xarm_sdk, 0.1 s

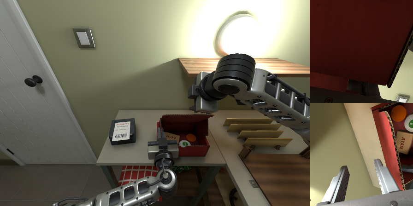R 472 -166 1063, 67 0 -74, -73 14 -67, 44. L 479 -50 903, 100 -1 -3, 1 100 -4, 2. Base. Camera 128 -4 1296, 83 -5 -56, -6 -100 0
right.set_servo_cartesian([471.7, -165.7, 1063.2, -137.8, 5.4, -95.9])
right.set_gripper_position(342)
left.set_servo_cartesian([479.4, -50.3, 902.9, -130.2, 87.1, -130.9])
left.set_gripper_position(18)
base.move(0.0, 0.0, 0.0)

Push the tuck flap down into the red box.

right.set_servo_cartesian([455.0, -151.2, 1054.7, -140.7, 0.3, -93.6])
left.set_servo_cartesian([479.8, -50.3, 902.3, -133.4, 86.8, -134.1])
left.set_gripper_position(1)
base.move(0.1, 0.0, 0.0)
